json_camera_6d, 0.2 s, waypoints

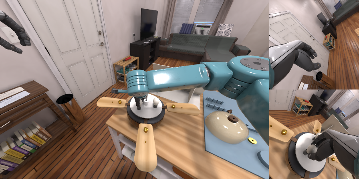R 25 68 480, -1 77 63, 31 -60 74, 27, tips 13 25 124, 21 68 126, 4 66 125. L -388 -150 306, -1 51 86, 5 86 -51, 26, tips 15 -26 124, 21 -68 125, 5 -68 125. Base. Head 0 39. Camera 542, 0 -78 -63
{"right": {"position": [0.025, 0.068, 0.480], "rotation": [-0.952, -0.203, 0.231, 0.307, -0.601, 0.738], "gripper": 0.027, "thumb": [0.013, 0.025, 0.124], "index": [0.021, 0.068, 0.126], "middle": [0.004, 0.066, 0.125]}, "left": {"position": [-0.388, -0.150, 0.306], "rotation": [0.999, -0.036, 0.035, 0.049, 0.857, -0.513], "gripper": 0.026, "thumb": [0.015, -0.026, 0.124], "index": [0.021, -0.068, 0.125], "middle": [0.005, -0.068, 0.125]}, "base": [0.000, 0.000, 0.000], "head": [0.001, 0.681]}

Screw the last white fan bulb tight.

{"right": {"position": [0.024, 0.067, 0.480], "rotation": [-0.952, -0.199, 0.234, 0.307, -0.598, 0.740], "gripper": 0.012, "thumb": [0.017, 0.034, 0.122], "index": [0.021, 0.062, 0.124], "middle": [0.004, 0.064, 0.125]}, "left": {"position": [-0.388, -0.150, 0.306], "rotation": [0.999, -0.036, 0.035, 0.049, 0.857, -0.513], "gripper": 0.026, "thumb": [0.015, -0.026, 0.124], "index": [0.021, -0.068, 0.125], "middle": [0.005, -0.067, 0.125]}, "base": [0.000, 0.000, 0.000], "head": [-0.001, 0.682]}
